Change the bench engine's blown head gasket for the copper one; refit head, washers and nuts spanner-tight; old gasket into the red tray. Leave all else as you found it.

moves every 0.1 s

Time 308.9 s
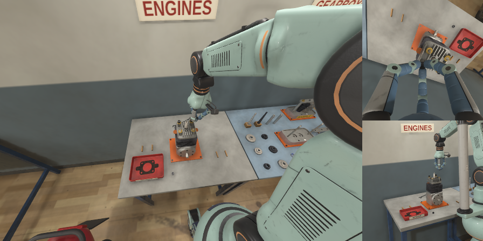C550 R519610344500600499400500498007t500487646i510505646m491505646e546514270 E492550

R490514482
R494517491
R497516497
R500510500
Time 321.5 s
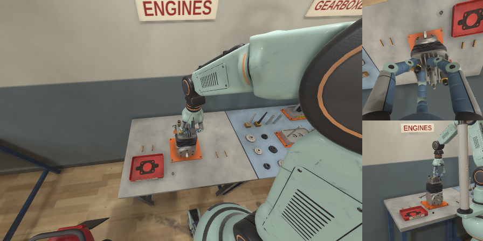C550 R515624337500600499416500554025t500480647i519509648m482511647e545515271 E492550

R523501504
R516501511m500493499
R502500519
R490500521
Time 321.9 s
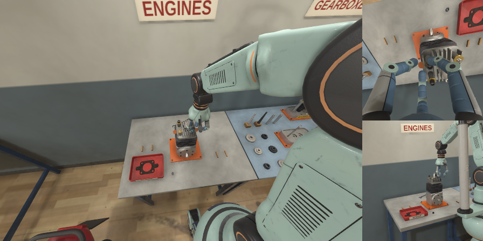C550 R520624341499600498416500555027t500480647i523505648m482510647e545516273 E492550

R488500507
R493500491i493503499
R498499487i497501499
hold
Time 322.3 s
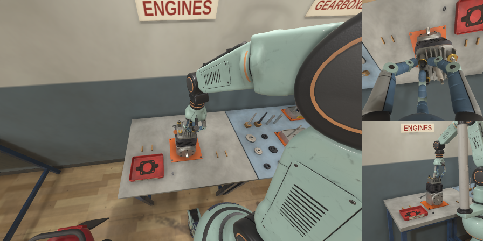C550 R517624341500600499416501555025t500480647i519509648m482510647e545516272 E492550

hold
R499501501
R500499500
R500489499
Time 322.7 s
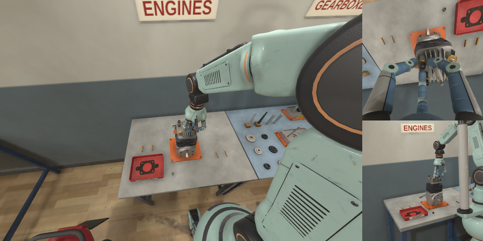C550 R517624340500600499416501555025t500480647i518509647m482510647e545515272 E492550

R499479499
R496470496500497500500
R492467490500494500500
R481477476500489500500
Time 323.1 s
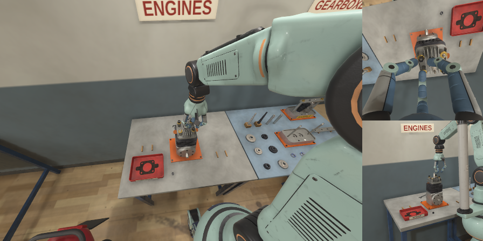C550 R515612338500600499414500551025t500480647i518509647m482510647e547513266 E492550

R471494464500485500500
R468512461500483500500
R470526464499482500500
R475537470499482500500
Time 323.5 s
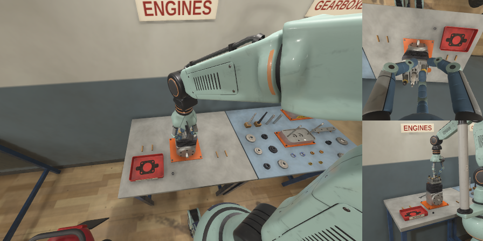C550 R504614324500600500405501532025t500480647i518509647m482510647e547512261 E492550

R479544474499482501500
R483548478500482501500
R485550480500482500500
R486551482500483500500
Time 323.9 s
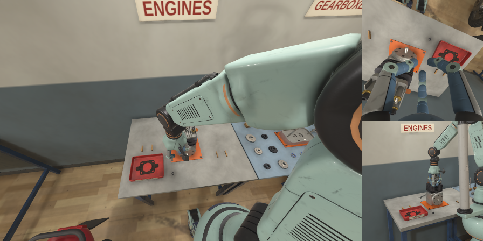C550 R495636312501600499400501502025t500480647i518509647m482510647e539515267 E492550

R487551485500483501500
R490551488500482501500
R493551490500482500500
R496547494500483500500
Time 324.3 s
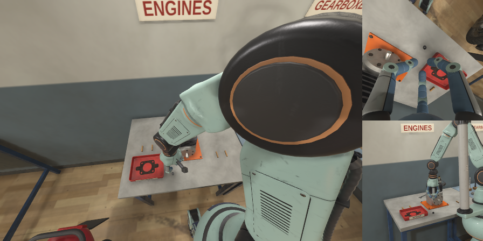C550 R490658307501600499403501475025t500480647i518509647m482510647e526522279 E492550

R498543497500484501500
R499538499500489501500
R500533499500495500500
R500527499
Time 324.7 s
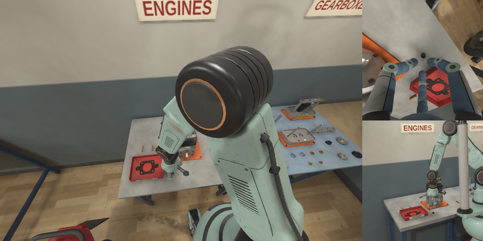C550 R490675306501600499409501459025t500480647i518509647m482510647e515532288 E492550

R500521500
R500512500
hold
hold
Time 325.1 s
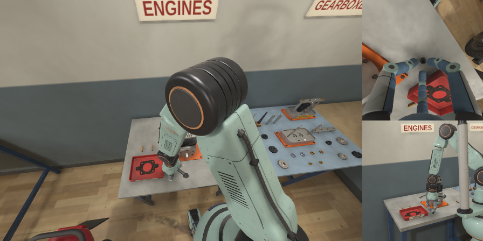C550 R490681306501600499409501460025t500480647i518509647m482510647e512536292 E492550

hold
R501504499500500501500
R502507499499500502500
R501508499
